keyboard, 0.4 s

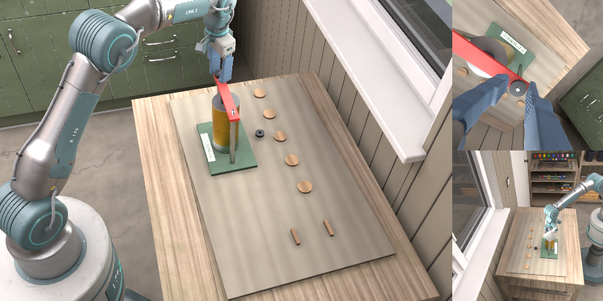R -30 926 1092, -4 100 6, -58 -7 81, 36. Base. Camera 1182, 0 77 64, 100 0 0

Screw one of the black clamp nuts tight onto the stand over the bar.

> a6 s11 q45
